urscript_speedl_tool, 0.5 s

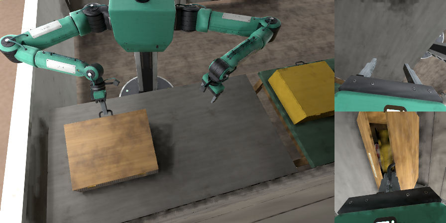R -268 890 450, 15 79 -59, 21 -61 -76, 9. L 263 847 545, 0 100 1, -55 -1 83, 80. Base. Camera 1092, 5 89 46, 100 -6 0

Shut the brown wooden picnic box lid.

speedl(in_tool([0.000, -0.101, 0.089, -0.01, 0.01, 0.00]), a=5) # right
rq_move(241) # right
speedl(in_tool([0.001, 0.000, 0.000, 0.00, 0.00, 0.00]), a=5) # left
rq_move(70) # left
set_base([0.000, 0.000, 0.000])
